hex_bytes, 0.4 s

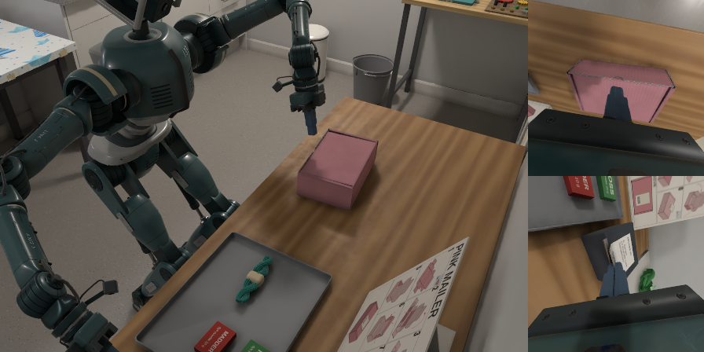R -230 786 426, 73 57 -39, 50 -82 -27, 0. L 135 744 1129, 17 96 -24, 59 10 80, 0. Base. Camera 1682, 0 63 78, 100 0 0

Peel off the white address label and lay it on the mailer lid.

961A015B27EF8027FAFFF800800800800800800FFF7FC7FE7FF
